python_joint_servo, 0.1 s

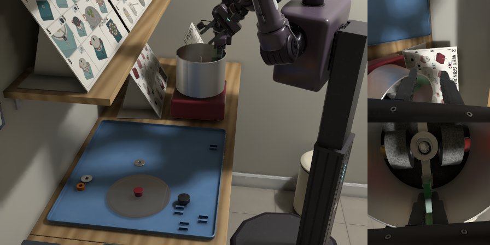R joints 136 13 -129 113 -48 30 -19, 422 -46 241, 2 0 -100, 43 -90 0, 9. L joints 161 13 -109 137 -79 19 125, 395 116 404, 65 32 -69, 69 12 71, 37. Torso joints 824. Base. Camera -370 1515 1008, 45 -72 -52, -85 -53 1
right.servo_j([2.365, 0.221, -2.254, 1.974, -0.844, 0.521, -0.329])
right.gripper.move(0.009)
left.servo_j([2.814, 0.231, -1.902, 2.394, -1.376, 0.327, 2.181])
left.gripper.move(0.037)
torso.move(0.824)
base.move(0.000, 0.000, 0.000)

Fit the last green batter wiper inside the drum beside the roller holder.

right.servo_j([2.365, 0.231, -2.254, 1.984, -0.839, 0.511, -0.327])
right.gripper.move(0.000)
